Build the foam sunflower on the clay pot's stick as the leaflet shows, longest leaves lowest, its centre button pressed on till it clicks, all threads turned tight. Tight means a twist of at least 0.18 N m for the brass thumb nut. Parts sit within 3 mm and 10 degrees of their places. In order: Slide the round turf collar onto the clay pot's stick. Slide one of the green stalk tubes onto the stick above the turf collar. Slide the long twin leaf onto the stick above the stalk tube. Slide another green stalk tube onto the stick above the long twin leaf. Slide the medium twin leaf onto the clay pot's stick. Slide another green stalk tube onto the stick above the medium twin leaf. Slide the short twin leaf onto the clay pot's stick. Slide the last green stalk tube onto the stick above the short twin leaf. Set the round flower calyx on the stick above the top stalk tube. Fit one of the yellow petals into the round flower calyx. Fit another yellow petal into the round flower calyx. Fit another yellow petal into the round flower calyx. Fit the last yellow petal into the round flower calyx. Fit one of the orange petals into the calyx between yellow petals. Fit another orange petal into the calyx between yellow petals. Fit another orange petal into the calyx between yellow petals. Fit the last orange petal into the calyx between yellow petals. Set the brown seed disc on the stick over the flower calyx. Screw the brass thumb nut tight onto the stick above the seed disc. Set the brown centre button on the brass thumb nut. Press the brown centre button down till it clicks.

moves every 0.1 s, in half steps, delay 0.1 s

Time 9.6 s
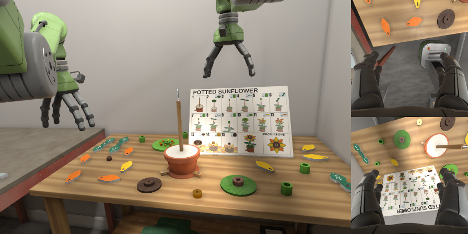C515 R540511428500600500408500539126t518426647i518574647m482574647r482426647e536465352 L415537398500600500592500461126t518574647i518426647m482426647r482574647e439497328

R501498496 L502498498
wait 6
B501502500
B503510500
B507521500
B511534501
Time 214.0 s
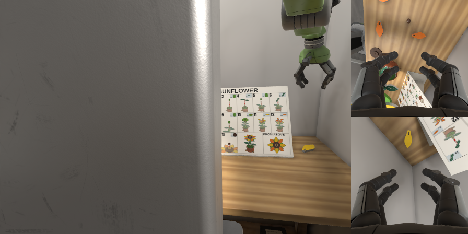C515 R632529459527593524435499576055t518465647i518536647m482535647r482465646e572474379 L444529464500600500497500600048t519532647i518468647m482468646r482532646e438479387

R516496506501516496500
hold
R497496497
hold
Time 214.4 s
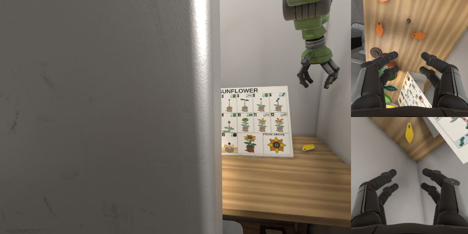C515 R636529460530593521443500582055t518465647i518536647m482535647r482465646e574468382 L444529464500600500497500600048t519532647i518468647m482468646r482532646e438479387

R497498497
R497502497 L499504498
R497512497e501508502 L499514498e502516506
R497524497e501522502 L499524498e502530506
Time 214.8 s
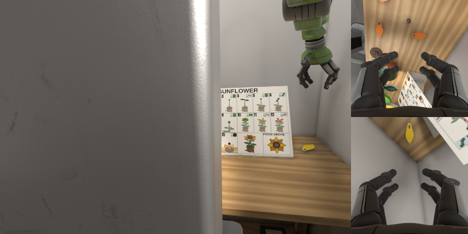C515 R636530460531593521442500582055t518465647i518536647m482535647r482465646e574468382 L444530464500600500497500600048t519532647i518468647m482468646r482532646e438480387

R497536497e501534504 L498536499e501540504
R498542499e501540504 L498544499e501544504
R497552497e501544504 L497554497e501550504
R497554497e502542501 L499556496e501552504
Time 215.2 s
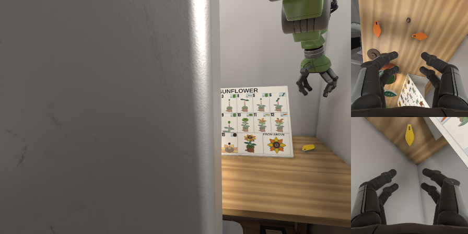C515 R636539460531593521442500582055t518465647i518536647m482535647r482465646e574475382 L444538464500600500497500600048t519532647i518468647m482468646r482532646e438487387

R499550496e502540501 L499550498e501550504
R499546496e502542501 L499548498e501548504
R499544496e501542502 L499546498e501546504
R497544497e501542502 L497546497e501546504
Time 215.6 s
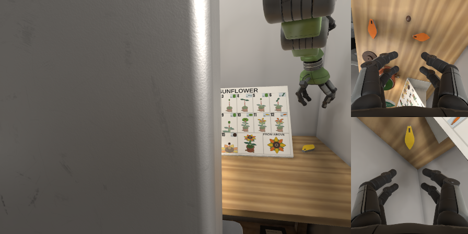C515 R636550460531593521442500582055t518465647i518536647m482535647r482465646e574485382 L444549464500600500497500600048t519532647i518468647m482468646r482532646e438498387

R497542497e501542502 L498544499e501546504
R497544497e501542502 L498546499e501546504
R497544497e501542502 L499544498e501546504
R497544497e501542502 L499544498e501546504
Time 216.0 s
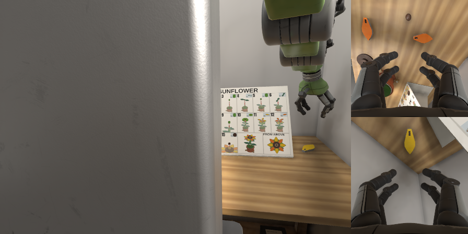C515 R636559460531593521442500582055t518465647i518536647m482535647r482465646e574495382 L444559464500600500497500600048t519532647i518468647m482468646r482532646e438507387

R497544497e501542502 L499544498e501544504
R499544496e501540502 L499546498e501546504
R499540496e501540502 L499542498e501544504
R497542497e501540502 L499542498e501544504
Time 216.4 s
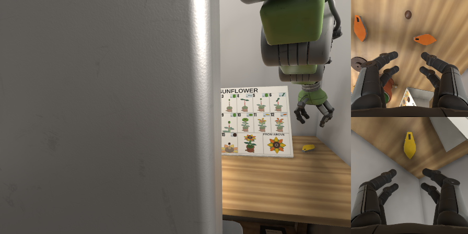C515 R636569460531593521442500582055t518465647i518536647m482535647r482465646e574504382 L444568464500600500497500600048t519532647i518468647m482468646r482532646e438517387

R497540497e501540502 L498540499e501544504
R497540497e501538502 L497542497e501544504
R499538496e501538502 L498540499e501540504
R498536499e501538502 L499538498e501540504
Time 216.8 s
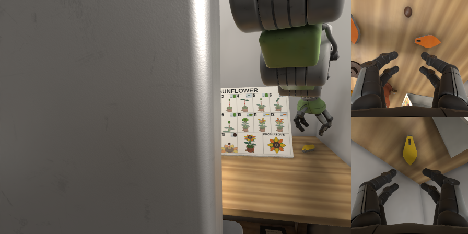C515 R636578460531593521442500582055t518465647i518536647m482535647r482465646e574513382 L444577464500600500497500600048t519532647i518468647m482468646r482532646e438526387

R498530499e501538502 L499530498e501538504
R497520497e501528502 L499522498e501528504
R499508496
hold
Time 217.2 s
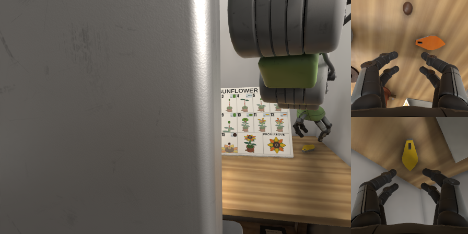C515 R636584460531593521442500582055t518465647i518536647m482535647r482465646e574522382 L444583464500600500497500600048t519532647i518468647m482468646r482532646e438534387

R497498497
hold
hold
R495510497
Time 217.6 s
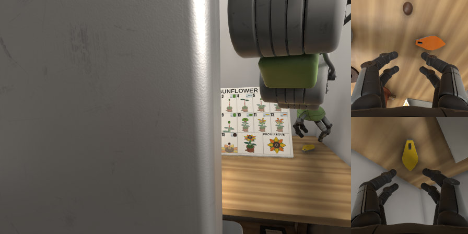C515 R636583460531593521442500582055t518465647i518536647m482535647r482465646e574522382 L444583464500600500497500600048t519532647i518468647m482468646r482532646e438534388

R493524496502500499500
R491536496
R493538498
R496532499
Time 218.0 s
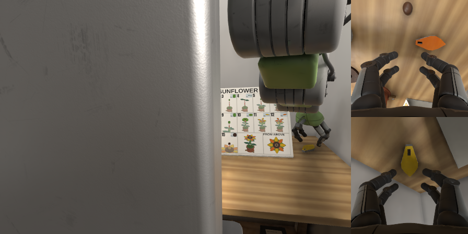C515 R635589460531593522442500582055t518465647i518536647m482535647r482465646e573524382 L444583464500600500497500600048t519532647i518468647m482468646r482532646e438534388

R495526497
R497512497
R497502497
hold
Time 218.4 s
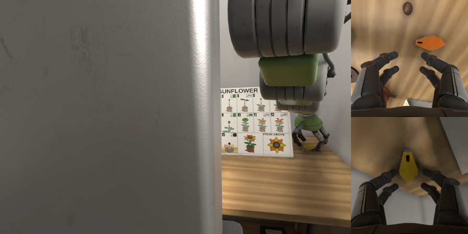C515 R635594460531593522442500582054t518465647i518535646m482535647r482465646e573523383 L444583464500600500497500600048t519532647i518468647m482468646r482532646e438534388

L499500498
Rt500503500i500497500m500497500r500503500
Rt500509500i500492500m500491500r500508500
Rt500512500i500488500m500488500r500512500
Rt500505500i500488500m500494500
Rt500506500i500495500m500494500r500505500
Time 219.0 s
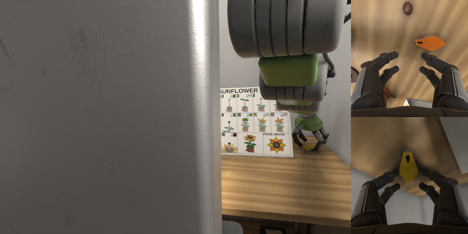C515 R635594460531593522442500582042t518472647i518530646m482528647r482472646e573523383 L444583464500600500497500600048t519532647i518468647m482468646r482532646e438534388

Rt500503499m500497499
Rt500507498i500494498m500492498r500505498
Rt500508497i500490497m500491497r500508497
R498498494
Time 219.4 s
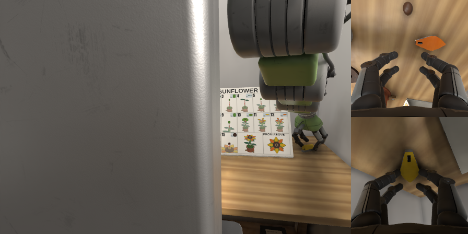C515 R635594460531593522442500582036t518475647i518527647m482521646r482478646e573523383 L444583464500600500497500600048t519532647i518468647m482468646r482532646e438534388

R498480494t500508498i500489497m500495498r500505499
R499456496500498500500
R499424496500492500500t500506499i500490498m500500501r500500501
R497408490500484500500t500505499i500491498m500502501r500498501
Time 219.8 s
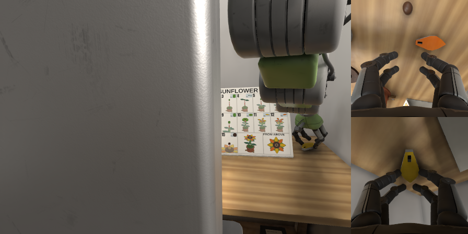C515 R635590460530593522442500582035t518476646i518527646m482514643r482485644e573524382 L444583464500600500497500600048t519532647i518468647m482468646r482532646e438534388

R495394483500472500500t500506498i500490498m500501500r500499500
R494386479498462501500t500507498i500489498m500499500r500501500
R494378479498456501500t500508498
R496376478499454502500
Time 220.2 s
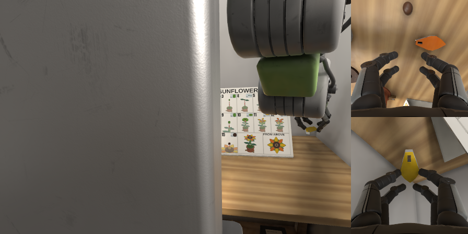C515 R634570458526593527428500570035t518476646i518526646m482515644r482484644e573525378 L444583464500600500497500600048t519532647i518468647m482468646r482532646e438534387

R496374478499452502500i500489497
R494374479496452501500
R492370477498452501500
R486372479498452501500
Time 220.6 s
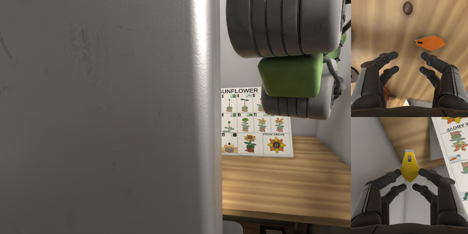C515 R633545454516593533410500543035t518476647i518527647m482514644r482485644e578515377 L444583464500600500497500600048t519532647i518468647m482468646r482532646e438534388

R470378483498450501500
R450388491501448502500
R427406499502450501500
R407424507502454501500
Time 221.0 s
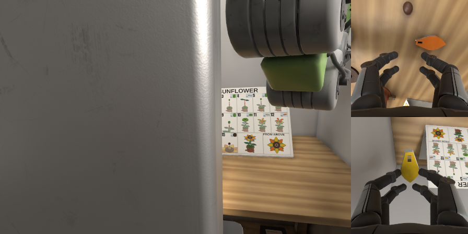C515 R627521451504593537400500510035t518476647i518526647m482514644r482485644e581500377 L444583464500600500497500600048t519532647i518468647m482468646r482532646e438534388

R390450514502460501500e457468503 Le501502504
R381470520504466501500e450490506
R376484524505470503500e448506506
R376490526505472503500e448510508
